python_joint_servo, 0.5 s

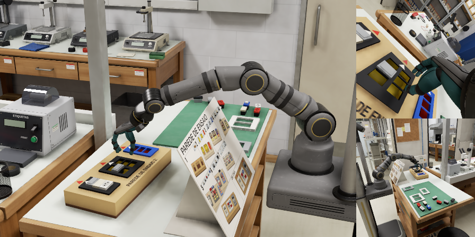R joints -24 48 -3 62 -22 39 40, 650 195 102, 0 0 -100, 100 -9 0, 36, tips 13 15 105, 18 64 105, 4 64 105. Torso joints 586. Base. Camera 17 1475 793, 30 -87 -38, -95 -33 0
arm.servo_j([-0.410, 0.830, -0.058, 1.074, -0.383, 0.685, 0.701])
arm.gripper.move(0.036)
arm.move_thumb(0.013, 0.015, 0.105)
arm.move_index(0.018, 0.064, 0.105)
arm.move_middle(0.004, 0.064, 0.105)
torso.move(0.586)
base.move(0.000, 0.000, 0.000)

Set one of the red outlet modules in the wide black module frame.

arm.servo_j([-0.354, 0.679, -0.067, 1.335, -0.385, 0.556, 0.671])
arm.gripper.move(0.037)
arm.move_thumb(0.013, 0.014, 0.105)
arm.move_middle(0.004, 0.065, 0.106)
